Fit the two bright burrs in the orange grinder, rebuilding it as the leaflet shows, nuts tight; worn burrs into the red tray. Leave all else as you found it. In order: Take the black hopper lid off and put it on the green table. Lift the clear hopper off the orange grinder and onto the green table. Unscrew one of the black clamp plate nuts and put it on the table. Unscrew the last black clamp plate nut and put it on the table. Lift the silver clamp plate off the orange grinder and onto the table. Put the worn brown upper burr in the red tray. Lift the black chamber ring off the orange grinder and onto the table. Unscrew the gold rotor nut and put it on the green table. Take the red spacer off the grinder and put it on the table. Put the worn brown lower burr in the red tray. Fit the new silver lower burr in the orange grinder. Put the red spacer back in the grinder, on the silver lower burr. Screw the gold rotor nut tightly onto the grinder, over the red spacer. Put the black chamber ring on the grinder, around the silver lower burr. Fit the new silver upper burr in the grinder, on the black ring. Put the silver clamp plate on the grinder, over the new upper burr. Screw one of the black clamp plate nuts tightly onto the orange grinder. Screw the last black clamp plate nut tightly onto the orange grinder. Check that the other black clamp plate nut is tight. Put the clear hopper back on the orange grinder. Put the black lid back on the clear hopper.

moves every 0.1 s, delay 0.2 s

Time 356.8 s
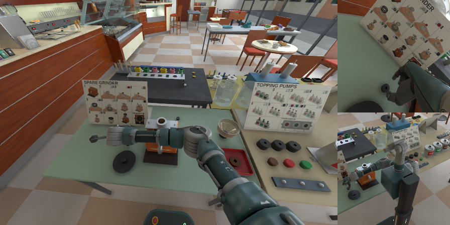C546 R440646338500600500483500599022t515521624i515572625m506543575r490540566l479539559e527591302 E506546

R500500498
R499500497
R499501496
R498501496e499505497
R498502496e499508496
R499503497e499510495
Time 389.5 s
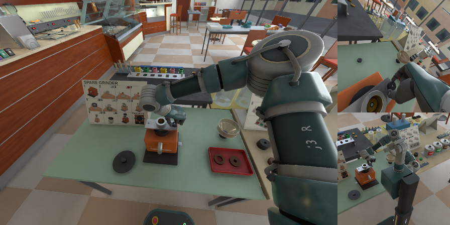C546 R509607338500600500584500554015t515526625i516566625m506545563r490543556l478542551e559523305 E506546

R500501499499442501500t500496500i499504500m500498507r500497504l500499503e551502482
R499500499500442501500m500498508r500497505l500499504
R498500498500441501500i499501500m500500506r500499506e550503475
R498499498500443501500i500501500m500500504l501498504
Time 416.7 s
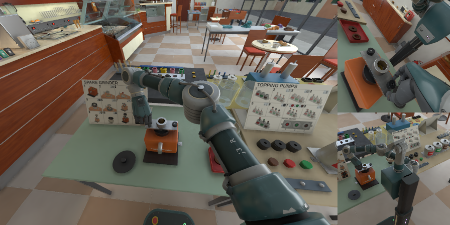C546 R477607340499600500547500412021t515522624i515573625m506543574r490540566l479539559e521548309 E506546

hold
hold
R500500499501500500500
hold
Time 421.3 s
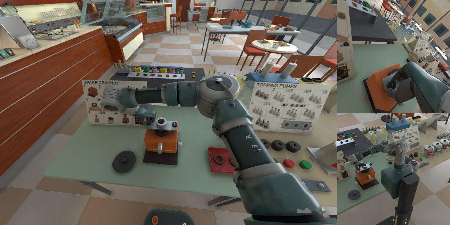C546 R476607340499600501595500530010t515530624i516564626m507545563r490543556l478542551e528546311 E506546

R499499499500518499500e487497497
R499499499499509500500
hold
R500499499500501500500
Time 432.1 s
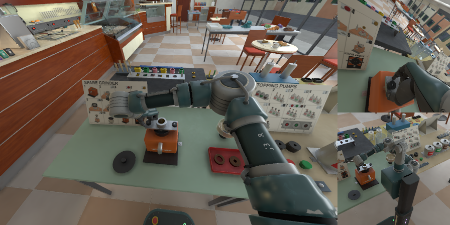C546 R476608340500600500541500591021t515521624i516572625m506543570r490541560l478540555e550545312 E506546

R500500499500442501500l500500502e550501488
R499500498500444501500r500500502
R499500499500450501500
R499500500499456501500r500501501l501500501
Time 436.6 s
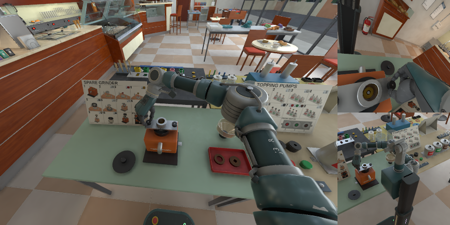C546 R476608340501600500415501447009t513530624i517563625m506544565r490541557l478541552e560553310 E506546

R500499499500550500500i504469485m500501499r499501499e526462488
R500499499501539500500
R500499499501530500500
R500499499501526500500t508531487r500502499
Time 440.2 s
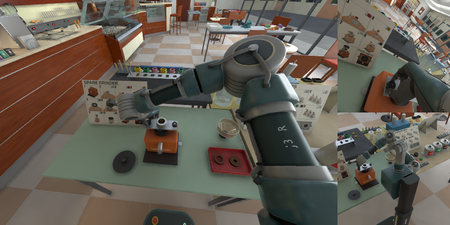C546 R477607340500600500537500593009t515529624i517563625m506545563r490543556l478541551e543527308 E506546

R499499499500522500500e492531508
R499499499500524500500e491533507
R499499499500522500500e490533506
R499499499501517500500
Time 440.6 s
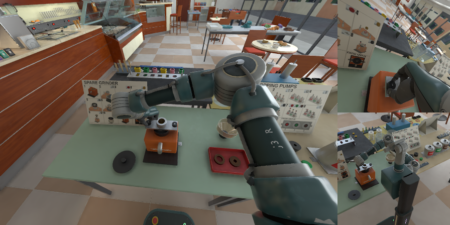C546 R477607340500600500561500579009t515529624i515563625m506545563r490543556l478541551e540538311 E506546

R499499499500512500500t509532486i506471487e493516502
R499499499500509499500e496513501
R500500499500497500500e501497500
hold
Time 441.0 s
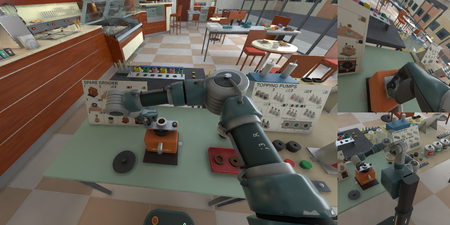C546 R477608340500600500575500566009t514530624i515563625m506545563r490543556l478541551e538546312 E506546

hold
R499499499500500500500
R499499499
R499499499500506500500e497509501
R499499499500517500500e491518501
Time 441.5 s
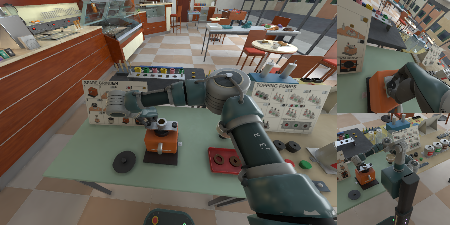C546 R477608340500600500571500571009t516530624i515563625m506545563r490543556l478541551e539544312 E506546

R499499499500525500500
R499499499500527500500
R499499499500526500500e482506499
R499499499500526500500e482498498
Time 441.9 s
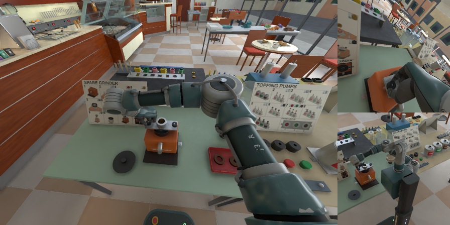C546 R477607340499600500586500552009t515530624i515563625m506545563r490543556l478541551e534549312 E506546

R499499498500525500500e482491497
R499499498500525500500e485490496
R499499499500524500500e486492496
R499499499500521500500e486494497
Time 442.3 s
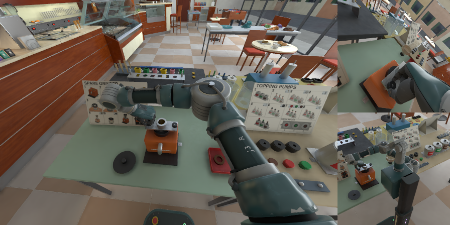C546 R477608340500600501598500519009t513530624i515563625m506545563r490543556l478541551e527547310 E506546

R499499499500516500500
Rt513532486
hold
hold
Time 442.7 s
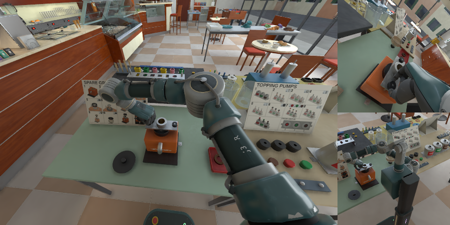C546 R477608340500600501600500493009t511530623i515563625m506545563r490543556l478541551e524546310 E506546

R499499498500501500500t507517495i502484495
Rt499500500i500499500
Rt500499500i500501500
R500498498t501498500i500501500e500495499
R500490498t501498500i500501500e499491499
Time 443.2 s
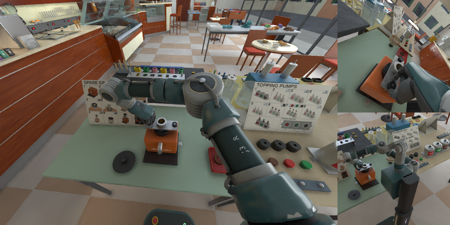C546 R477608340500600501600500492011t510529624i515564626m506545563r490543556l478541551e524546310 E506546

R500481499500499500500t500497500i500501500e501483497
R502472499500497500500t501493500i500507499m500498503r500498504l500500502e502475496
R505469499500494500500t503494501i500506500m500497505r500499503l500499503e506473496
R512475498499484500500m500499507r500498507l501498506e519479499
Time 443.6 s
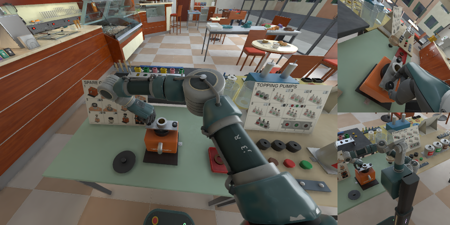C546 R477602340500600501600500493014t511526624i515567626m506545563r490543556l478541551e524539309 E506546

R519486498499473500500i500501500m500500506r500500504e533490503
R525497498500463500500t501500500m500501506r500500504l500500503
R525502497500457500500m500500502r500500502l500500502e547488500
R524504496500454500500m500500502r500500502l500500502e549481495
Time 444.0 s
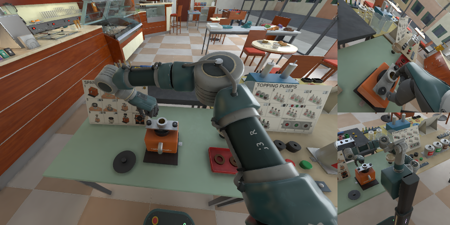C546 R482594340500600500598500520022t514521625i515572625m506543570r490541562l479539557e536532309 E506546

R522505496500453500500m500501502e551484492
R522505497500453500500r500499501e557496491
R522505497500453500500r500499501l501500501
R522505497500454500500
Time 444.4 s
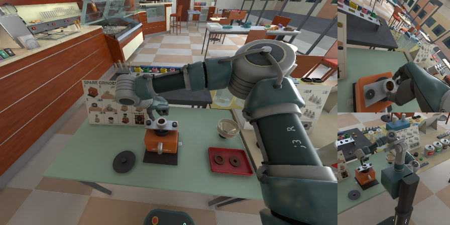C546 R492596339500600500565500576021t514521624i515572625m506543573r490542564l478539559e557527307 E506546

R522505497500454500500r500499501
R523505497500454500500e564511473
R524505497500456501500e560512469
R521504497500465501500e547511472
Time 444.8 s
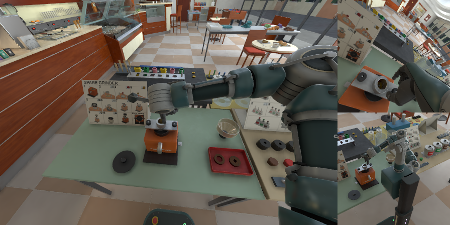C546 R501598338500600500505500600022t514521624i515572625m506544574r490540566l479539560e582530298 E506546

R515504498500476500500e531510480
R507502499500487500500e515506489
Re507502495
hold
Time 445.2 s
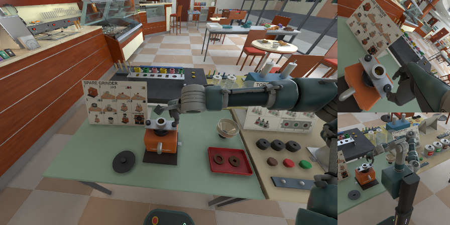C546 R508600338500600500461500592022t514521624i515572625m506544574r490540566l479539560e595534290 E506546

hold
hold
hold
R499501499
R498501499
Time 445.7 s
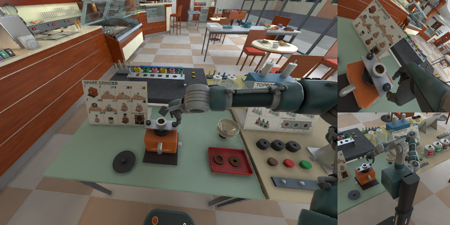C546 R509600338500600500460500592022t514521624i515572625m506544574r490540566l479539560e596534290 E506546

hold
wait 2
R499500499
R500503500
R500505500
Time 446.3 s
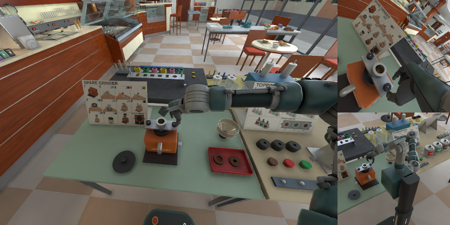C546 R509600338500600500460500592022t514521624i515572625m506544574r490540566l479539560e596534290 E506546

R500505500
R499504499
R499504499
R498505498
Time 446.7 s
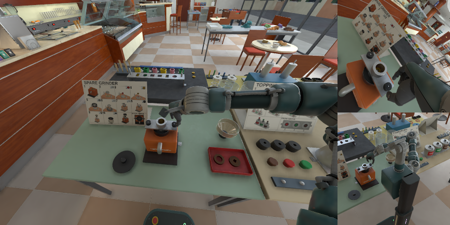C546 R509602338500600500460500592022t514521624i515572625m506544574r490540566l479539560e596535290 E506546

R498505499
R499505499
R499504499
R499504499
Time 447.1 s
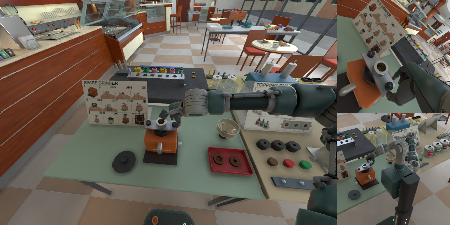C546 R509605338500600500460500592022t514521624i515572625m506544574r490540566l479539560e596537291 E506546

R499504499
R499505499
R499505499
R498504499
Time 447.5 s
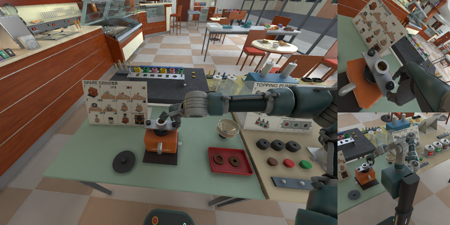C546 R509607338500600500460500592022t514521624i515572625m506544574r490540566l479539560e596538291 E506546

hold
R499500499
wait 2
Rt501506500i500495500
R499500498t500511500i500490500
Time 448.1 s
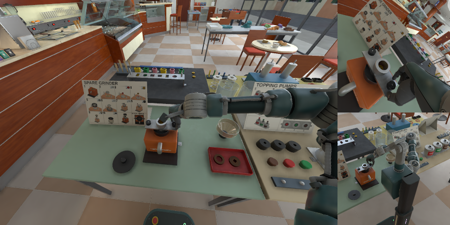C546 R509608338500600500460500592022t514521624i515572625m506544574r490540566l479539560e596539291 E506546

Rt500512500i500489500
Rt500503499i500497499
Rt502512496i502488496m500500498r500501498l500500498
Rt503524490i504476490m500500497r500500497
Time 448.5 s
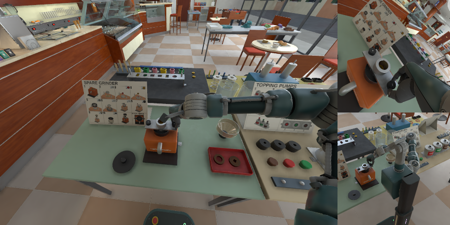C546 R509608338500600500460500592011t515529625i515566626m506544574r490540566l479539560e596539291 E506546

Rt504531487i506470487l500500497
R499499499i505471487m500500497r500500497
Rt503531488i506470487m500500497r500500497l501501498
R499499500500502500500m500500497l501501498
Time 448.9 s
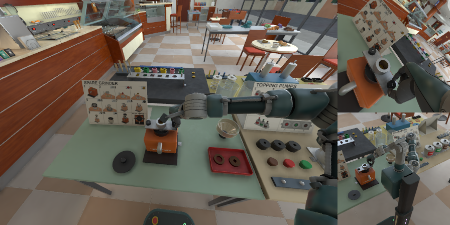C546 R509608337500600500460500592009t516530624i515564625m506544571r490540563l479539557e596539291 E506546

R498499499500512500500t503530487m500500497r500500497l501501498
R499499499500522499500t503531487m500500497l500500498e487497510
R499499499500526499500
R500499500500524499500m500500497r500501497l500500498
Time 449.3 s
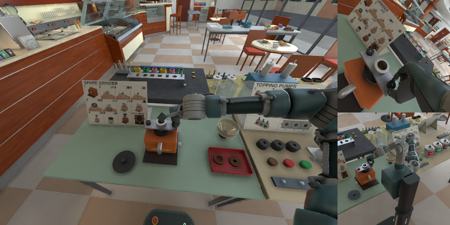C546 R509608337500600500475500597008t514531624i515564625m506544567r490540560l479541554e593539293 E506546

R500499499500517500500
R500499499500509500500
Rt510531487m500501498r499501499l500501499
R501499499500501499500
